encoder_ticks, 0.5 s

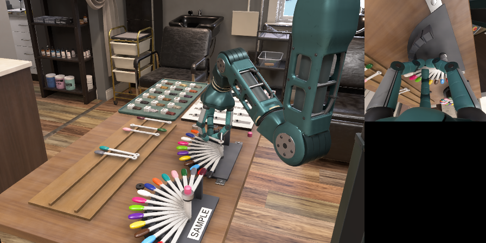R joints 51 -7 129 -7 -84 -157, 280 -231 959, 12 8 -99, -31 95 4, 8, tips 0 -10 150, 8 5 150, -15 9 153. Torso joints 790. Base. Camera 208 641 1401, 16 -90 -42, -98 -18 0
2623,1971,3511,1967,1093,260,8,0,-10,150,8,5,150,-15,9,153,790,0,0,2048

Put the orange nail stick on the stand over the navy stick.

2624,1964,3515,1967,1093,259,27,0,-20,151,19,11,152,-22,13,152,790,0,0,2048
